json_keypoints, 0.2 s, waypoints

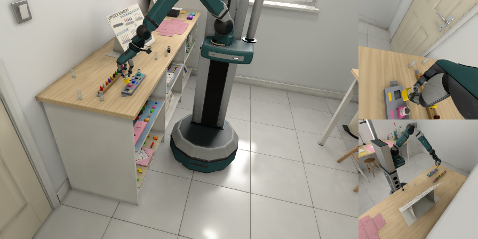R 470 -448 902, -1 0 -100, 66 -75 -1, 4, tips 15 33 124, 16 60 126, 7 44 66. Base. Camera 1538 52 1526, -77 -14 -62, -23 97 6
{"arm": {"points": [471.2, -447.9, 1021.6, 462.0, -438.4, 901.7, 478.2, -456.7, 901.5], "thumb": [15.4, 32.7, 124.4], "index": [15.7, 60.5, 125.8], "middle": [6.8, 43.9, 66.3]}, "base": [0.0, 0.0, 0.000]}

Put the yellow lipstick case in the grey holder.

{"arm": {"points": [481.0, -445.9, 1004.5, 474.4, -437.6, 884.6, 487.2, -453.0, 884.5], "thumb": [15.9, 39.5, 122.7], "index": [16.7, 53.6, 123.9], "middle": [6.8, 43.9, 66.2]}, "base": [-0.7, 0.0, 0.000]}
